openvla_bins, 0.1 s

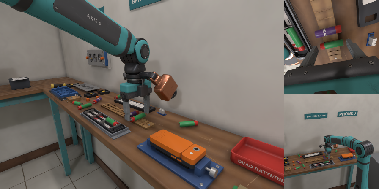R -17 71 599, 4 96 28, 75 -21 62, 80. Camera 271, -4 -96 -28

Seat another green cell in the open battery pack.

128 128 128 128 128 128 93
